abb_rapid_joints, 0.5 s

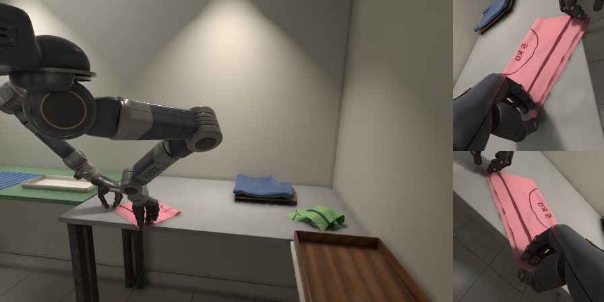R joints 25 77 -132 98 15 -44 96, 438 -35 799, 1 1 -100, 89 45 2, 14, tips 15 32 124, 21 61 125, 4 61 125, -13 61 121, -27 63 109. L joints 43 89 -142 84 11 4 79, 496 199 801, 2 -1 -100, -70 72 -2, 13, tips 15 -33 124, 21 -61 125, 4 -61 125, -13 -61 122, -28 -63 109. Torso joints 616. Base. Camera -200 -678 1259, 88 42 -21, 44 -90 2
T_ROB_R: MoveAbsJ [24.7,76.9,-131.7,98.4,15.4,-43.5,95.7], vmax, fine, tool0;
T_ROB_R: g_MoveTo 13.8;
T_ROB_R: Set_thumb [14.9,32.4,124.5];
T_ROB_R: Set_index [20.8,61.1,124.8];
T_ROB_R: Set_middle [3.7,61.3,125.4];
T_ROB_R: Set_ring [-12.5,61.5,121.4];
T_ROB_R: Set_little [-27.5,63.4,109.3];
T_ROB_L: MoveAbsJ [42.7,88.8,-142.5,83.9,11.2,4.2,79.0], vmax, fine, tool0;
T_ROB_L: g_MoveTo 13.4;
T_ROB_L: Set_thumb [15.2,-32.6,124.2];
T_ROB_L: Set_index [21.3,-61.0,125.2];
T_ROB_L: Set_middle [3.7,-61.1,124.8];
T_ROB_L: Set_ring [-12.9,-60.9,121.9];
T_ROB_L: Set_little [-27.6,-63.4,109.2];
Set_torso [615.7];
Set_base [0.0,0.0,0.0];

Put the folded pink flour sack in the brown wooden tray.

T_ROB_R: MoveAbsJ [26.8,75.5,-133.0,100.8,13.6,-45.0,95.8], vmax, fine, tool0;
T_ROB_R: g_MoveTo 13.6;
T_ROB_R: Set_thumb [15.0,32.2,124.6];
T_ROB_R: Set_index [20.8,61.2,124.8];
T_ROB_R: Set_middle [3.7,61.9,125.6];
T_ROB_R: Set_little [-27.7,62.8,109.3];
T_ROB_L: MoveAbsJ [45.0,89.9,-143.8,85.4,10.8,5.0,78.4], vmax, fine, tool0;
T_ROB_L: g_MoveTo 13.5;
T_ROB_L: Set_thumb [14.9,-32.1,123.9];
T_ROB_L: Set_index [21.3,-60.8,125.1];
T_ROB_L: Set_middle [3.7,-61.2,124.7];
T_ROB_L: Set_ring [-12.9,-61.9,121.9];
T_ROB_L: Set_little [-27.5,-63.5,109.1];
